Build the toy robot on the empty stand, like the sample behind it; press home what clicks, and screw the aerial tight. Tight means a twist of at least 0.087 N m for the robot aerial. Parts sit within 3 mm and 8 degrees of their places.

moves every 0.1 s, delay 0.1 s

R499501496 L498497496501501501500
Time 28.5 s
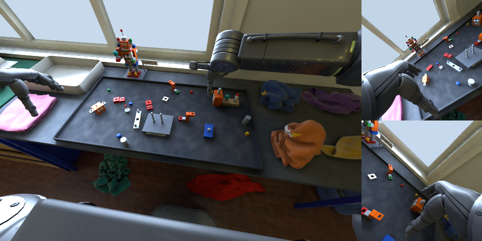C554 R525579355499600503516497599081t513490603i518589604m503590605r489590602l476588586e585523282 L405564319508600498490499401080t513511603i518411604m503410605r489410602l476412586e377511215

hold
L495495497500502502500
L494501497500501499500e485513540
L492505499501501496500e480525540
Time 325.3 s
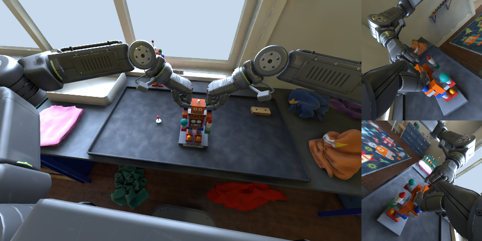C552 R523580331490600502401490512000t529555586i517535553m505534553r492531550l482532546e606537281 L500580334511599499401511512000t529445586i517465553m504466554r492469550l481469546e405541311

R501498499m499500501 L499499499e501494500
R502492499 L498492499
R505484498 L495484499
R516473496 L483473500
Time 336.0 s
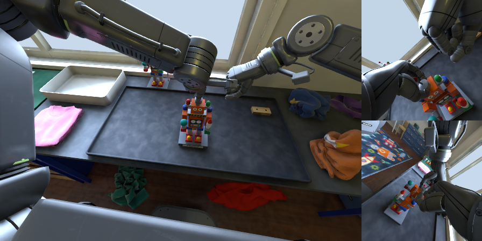C552 R535567329491600501401491512000t529555586i517535553m504534553r492531550l482532546e610533273 L511573333503600500486500401019t512476604i521444605m505444605r491464547l482465543e435502307

L499500499501511503500t501491498
L499500499501519502500
L499500499500533501500
L498500499500546500500e463518503
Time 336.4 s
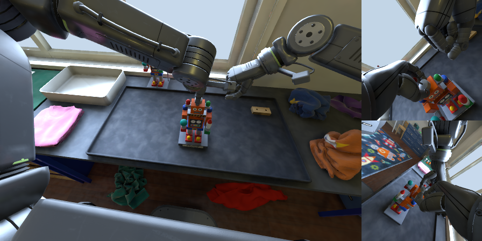C552 R535567329491600501401491512000t529555586i517535553m504534553r492531550l482532546e610533273 L511573333500600500474500403019t512476604i521444605m505444605r491464547l482465543e432503307

L498500499500555500500m500504499
L498500500501560499500t501491498
L499500500501562499500t501492498
L499500501501563499500
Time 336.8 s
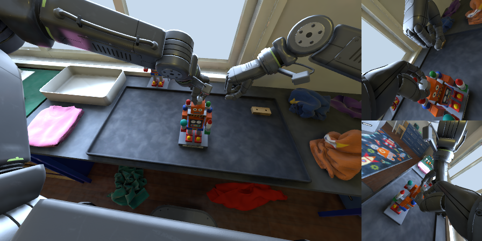C552 R535567329491600501401491512000t529555586i517535553m504534553r492531550l482532546e610533273 L511573333499600499426499433019t513476604i521443605m505444605r491464547l482465543e420511308

L499500501501563499500t500493498
L499500501501563498500
L499500500500563498500e508548519
L499500500499563498500
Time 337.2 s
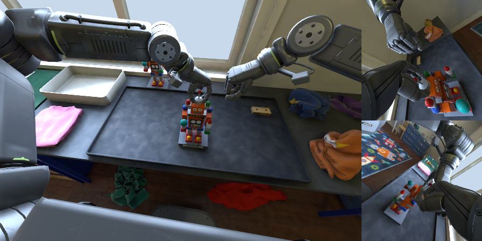C552 R535567329491600501401491512000t529555586i517535553m504534553r492531550l482532546e610533273 L511573334498600501400498492019t513476604i521443605m505444605r491464547l482465543e417525314

L499500499499564499500t500491497i498506498m500505498
L499500499499562499500e540521516
L499500499499555499500i499507498e541505511
L499500498499542499500t500493499i499505499m500504499e535491506
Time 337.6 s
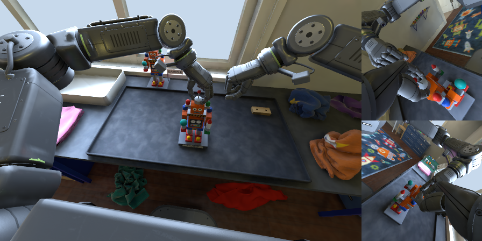C552 R535567329491600501401491512000t529555586i517535553m504534553r492531550l482532546e610533273 L511573334499600501416499555019t513475604i520443605m505444605r491464547l482465543e427533318

L499499498500517499500t500498500i500502500m500502500
L499499498500491500500t500501500i500499500m500499500e495485496
L498500499500464500500t500501500i500498500
L498500499500444501500t500501500i500498500m500498500e464473483
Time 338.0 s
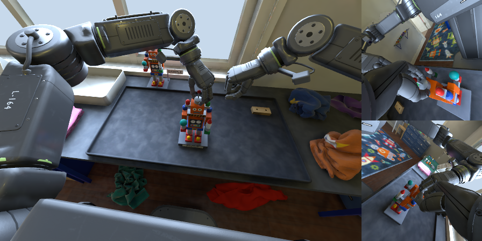C552 R535567329491600501401491512000t529555586i517535553m504534553r492531550l482532546e610533272 L511573334500600500427500569022t513477604i520442605m505443605r491464547l482465543e429529318

L498499499500431500500t500501500i500498500m500498500
L499498498500426499500e475444470
L500497497500426498500i500499500m500499500
L502497496500428497500m500500499e526408452
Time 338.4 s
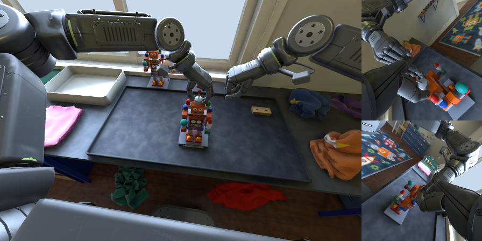C552 R535567329491600501401491512000t529555586i517535553m504534553r492531550l482532546e610533273 L511573334497600501400497505025t513478604i520440605m505441605r491464547l482465543e420514310

L502498495500432497500t500501500m500501500e560398439
L500498496500435498500t500502500i500501500m500500501r500501502l500501501e581407431
L497498498500435499500m500500501e578434441
L496498500500431499500r500501503l500500502e559467465
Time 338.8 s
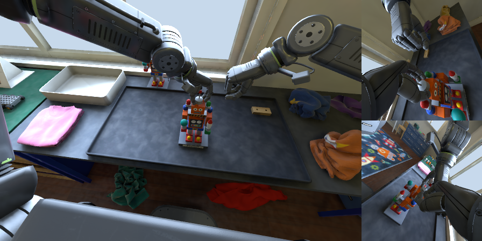C552 R535567329491600501401491512000t529555586i517535553m504534553r492531550l482532546e610533273 L512573333499600500422499438027t512480604i520440605m505441605r492465548l482465543e439486292

L497498501501427499500r500501503l500500502e540494493
L498498502502424500500r500500502l500500502e531513516
L499498501502427500500t500496500i500504500r500501506l501502506e527524528
L500498499501437501500i500502500m500502500r500500505l501502505e524527530
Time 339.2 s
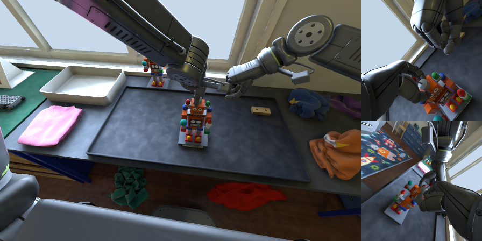C552 R535567329491600501401491512000t529555586i517535553m504534553r492531550l482532546e610533273 L511573334500600499487499401027t513480604i520440605m505441605r492466551l481466545e450486292

L500499498501452501500t500500501m500501500
L500499497500471501500t501499500i500501500l500500501
L499500498500489501500t502494498i499503499m500502499r500500499l500499499
L499499498500507500500t501488497i499506499m500505498r500500497l501500498
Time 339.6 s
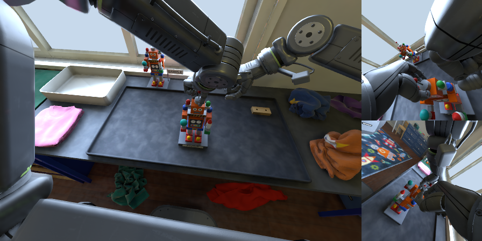C552 R535567329491600501401491512000t529555586i517535553m504534553r492531550l482532546e610533273 L511573333500600500536500407024t512479605i520443605m505442605r492466555l482468550e455491297

L498500499500524500500l501500498e475507510
L498499499501542500500t501491498i499506499l501500498e455513516
L498499499501555500500r500500498l500500498
L498499499501563499500t500493499r500500498l500500498
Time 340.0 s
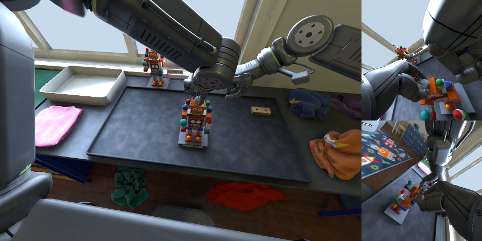C552 R535567329491600501401491512000t529555586i517535553m504534553r492531550l482532546e610533273 L511573333500600500511500401020t513476604i520443605m505444604r492466553l483467547e444493300

L498499499501566499500t500492498r500500498l500500498e439523512
L498499499501567499500t500490497i500507498m500503499r500500498
L499499499501567499500r500500498l500499498
L499499499501567499500m500504499r500500498
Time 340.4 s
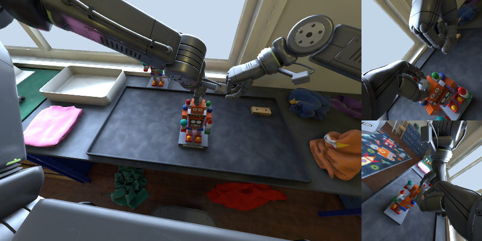C552 R535567329491600501401491512000t529555586i517535553m504534553r492531550l482532546e610533273 L511573333499600499445499417019t513476604i520443605m505444604r492466550l482467545e427501304

L499499500501567499500r500499498
L499499501501567499500l500499499
L499499501501568498500
L499499501500568498500
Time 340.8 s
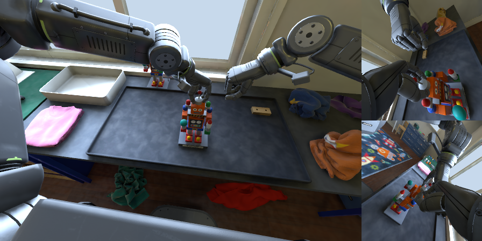C552 R535567329491600501401491512000t529555586i517535553m504534553r492531550l482532546e610533273 L511573333498600500404498472019t512476604i521444605m505444604r492465548l482466544e418517310

L499499500499569498500e520551524
L499499500499569498500r500499499l500499499e533537521
L499499499499565498500
L499499498499556499500e542511513
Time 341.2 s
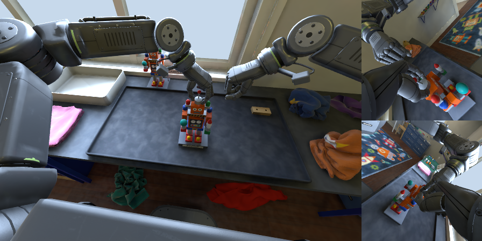C552 R535567329491600501401491512000t529555586i517535553m504534553r492531550l482532546e610533273 L511573334499600501410498543019t513475604i521443605m505444605r492465547l482465543e425530317

L499499498499538499500t500495499i499505499m500503499e532499507
L499498498499511500500t500499500i500501500m500501500
L499499498500483500500t500501500i500499500m500499500l500501501
L498499498500457500500t500501500i500498500m500498500e470481488
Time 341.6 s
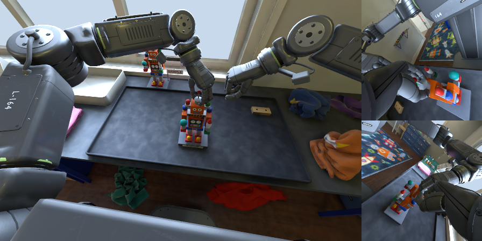C552 R535567329491600501401491512000t529555586i517535553m504534553r492531550l482532546e610533272 L511573334500600500431500572021t512477604i521443605m505443605r492464547l482464543e430530318

L498499499500439500500t501502500i500497500m500498500
L498498499500429499500e465456474
L500498498500425498500m500499500
L501498497500426498500e504421460
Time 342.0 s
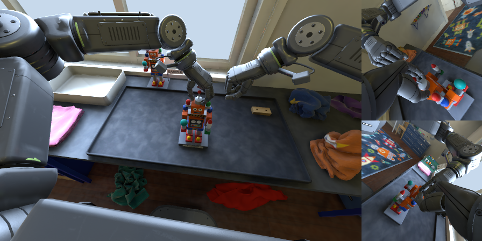C552 R535567329491600501401491512000t529555586i517535553m504534553r492531550l482532546e610533272 L511573334498600501402497520026t513479604i521440605m505441605r492464547l481465543e420518312

L502498495500429497500
L501497495500433497500t500501500m500501500r500501502l500500501e568399435
L499497497500435498500r500501504e582414432
L497498498500434499500t500501500e573443447
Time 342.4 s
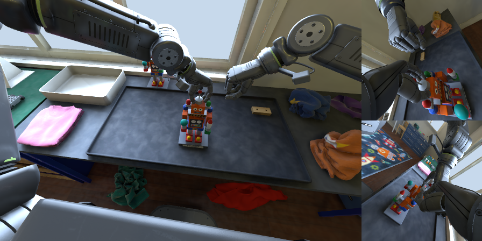C552 R535567329491600501401491512000t529555586i517535553m504534553r492531550l482532546e610533273 L512573333499600500415499447027t513480604i521440605m505441605r492465548l481465544e435489295

L497498500500430499500m500499500r500501502l500500501e553476475
L498499501501426499500r500500502e536501502
L498499502502423499500i499501500r500500504l501502504e529518521
L499498500502430500500r500500504l501502505e526525528
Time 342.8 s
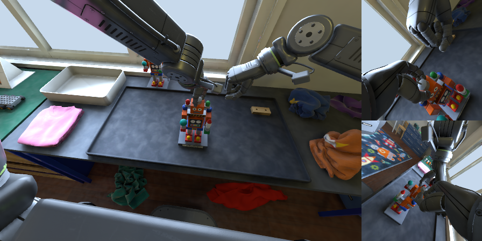C552 R535567329491600501401491512000t529555586i517535553m504534553r492531550l482532546e610533273 L511573334499600499473498404027t513480604i521440605m505440605r492466552l481466545e448485291

L499498498501441500500t500495499i499503499m500502499l501501504
L500499497501458501500t500498500i500503500m500502500
Lt500499500i500504500m500504500l500500501
Li500499500m500499500
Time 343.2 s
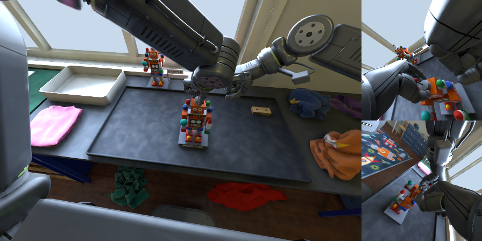C552 R535567329491600501401491512000t529555586i517535553m504534553r492531550l482532546e610533273 L511573333500600500533500405024t512479604i520443605m505442605r492466555l482467550e455490295

L499500499500496500500t501495499i500502499m500501499
Lt501492498i500503499m500502499r500500497l501500498
Lt500496499i500502500m500501500
hold
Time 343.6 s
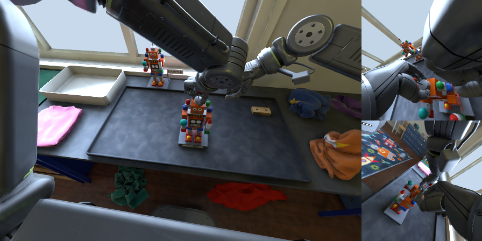C552 R535567329491600501401491512000t529555586i517535553m504534553r492531550l482532546e610533273 L511573333500600500538500408021t513477604i520443605m505443604r492466554l482467549e456490296

Lt500497500m500501500r500500498l500500498
Lt501496500i499503500r500500498l500500498
L498499499500501500500t501495499i499503499m500502500
L498499499500503500500t501494499i499504499m500502500r499499498l500499498
L498499499500509500500t501493499m500503500
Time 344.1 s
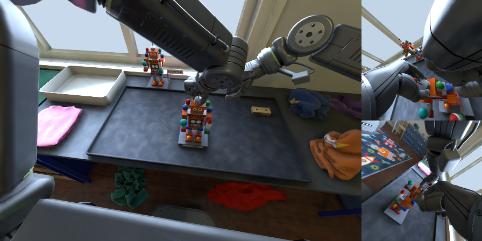C552 R535567329491600501401491512000t529555586i517535553m504534553r492531550l482532546e610533273 L511573333500600500537500407021t513477604i520443605m505443605r492466550l482467546e456490296

L498499499500516500500t500493498m500503499r500499498e483503507
L498499499500529500500t500492498i500505499r500499498l500499498e465512517
L498499499500544499500m500503499e446523525
L498499499500556499500t499491498i500506499
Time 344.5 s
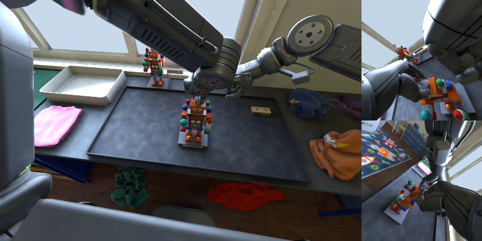C552 R535567329491600501401491512000t529555586i517535553m504534553r492531550l482532546e610533273 L511573333499600500513500401020t513476604i520443605m505444605r492465548l482466544e447492299

L498499499500563499500t500490498m500504499r500499499l500499499
L498499499501566499500t500489497i499506498
L498499499501567499500i499507498m500505498e444530510
L498499499501568499500
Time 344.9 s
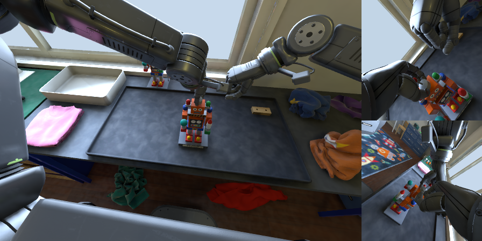C552 R535567329491600501401491512000t529555586i517535553m504534553r492531550l482532546e610533273 L511573333499600499448499415019t513476604i520443605m505444605r492464547l482465543e429501305

L498499500501567498500
L499499501501567498500
L499499501501567498500
L499499501501567498500
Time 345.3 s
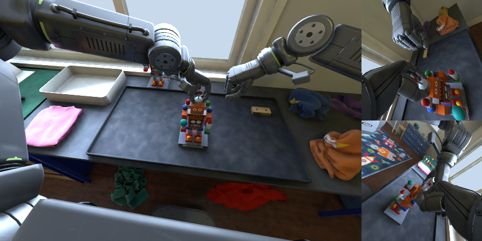C552 R535567329491600501401491512000t529555586i517535553m504534553r492531550l482532546e610533273 L511573333498600500405498469019t513475604i520443605m505444604r492464547l482465543e418515309

L499499500500568498500e510555524
L499499500499568498500
L499499499498569498500e538531520
L499499499498563498500e543517516
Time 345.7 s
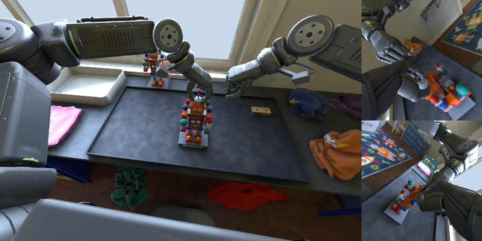C552 R535567329491600501401491512000t529555586i517535553m504534553r492531550l482532546e610533273 L511573334499600501408498539019t513475604i520443605m505444605r492464547l482465543e422530316

L499499498499553499500t499492498e541502510
L500498498499530499500t500495499i499503499m500502499
L500498498500503500500t500499500i500499500m500499500e505491499
L500498498500474500500t501500500i500498500m500498500e483486493
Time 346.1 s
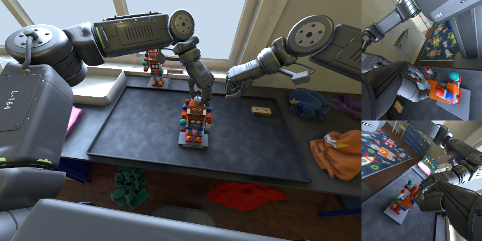C552 R535567329491600501401491512000t529555586i517535553m504534553r492531550l482532546e610533272 L511573334500600500432500573021t513476604i520443605m505443604r492464547l482465543e431530318

L499499498500451500500t500501500i500498500m500498500
L498499498500435500500t500502500i500498500m500498500e462467479
L499498498500427499500i500498500
L500498498500425498500e487432465
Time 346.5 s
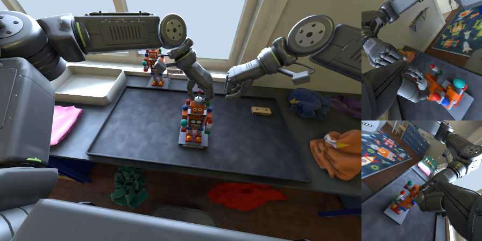C552 R535567329491600501401491512000t529555586i517535553m504534553r492531550l482532546e610533272 L511573334498600501403498523025t513478604i520440605m505440605r492464547l482465543e421521313

L502498496500425497500
L502498495499428497500t500501500i500501500m500501500r500501501l500501501e552396440
L501497496499431497500t500502500r500500503l500500502e588395423
L498497497499433498500e599417421
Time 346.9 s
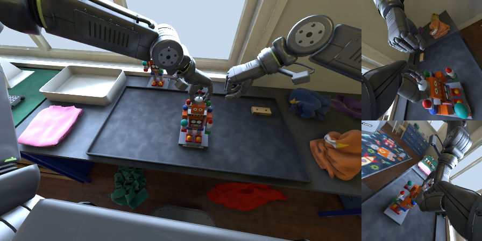C552 R535567329492600501401491512000t529555586i517535553m504534553r492531550l482532546e611533273 L512574333499600499414499449026t513479604i520440605m505441605r492464548l482465544e432493298

L496497500500430500500r500500502l500500502e584450439
L495498501501426500500t500501500m500499500r500500502l501502503e558482470
L497499502502423500500e537504501
L498499502502425500500t500497500i499503500m500500501r500502505l501502504e526517521
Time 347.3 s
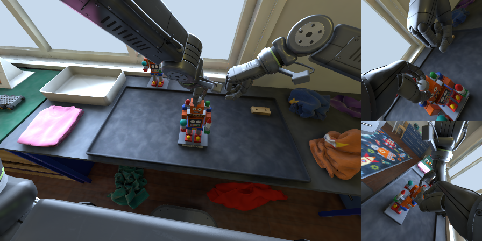C552 R535567329491600501401491512000t529555586i517535553m504534553r492531550l482532546e610533273 L511573333499600498473498404028t513481604i520440605m505440605r492464551l482467547e452481284

L499498500502435500500t500497500i499501500m500501500e520523529
L500499498501448501500t500493498i499503499m500503499r500501502l500500501e515523528
L499499497501467501500t501489497i500505499m500506498r500500498l500500498e509519522
L499500497500484501500t502489497i500505499e500515518
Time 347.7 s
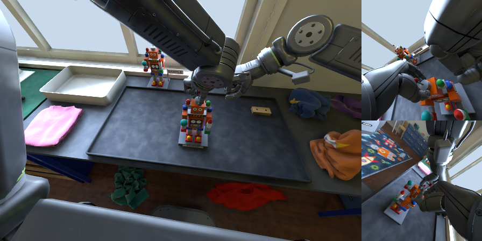C552 R535567329491600501401491512000t529555586i517535553m504534553r492531550l482532546e610533273 L511573333500600500532500405021t511477604i520443605m505443604r492466554l482467549e457487292

L498500498500504500500r500500498l501500498e484513519
L499499499500520500500t502491498i499506499r500500498l501499498e469514522
L499499499500539499500m500503499r500500498e449522528
L499499500500552499500i499507498r500500498l500500498e436530530
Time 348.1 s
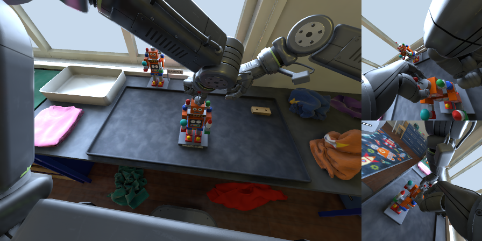C552 R535567329491600501401491512000t529555586i517535553m504534553r492531550l482532546e610533273 L511573333500600500520500402020t512476604i520442605m505444604r492466551l483467546e450491298

L498499500500561499500t501491498r500500498l500500498
L498499500501565499500t501493499m500502500r500500498
L498499499501567499500t501491498i499507499m500502500r500500498
L499499499501567499500t501490498m500503500l500499499e448532509
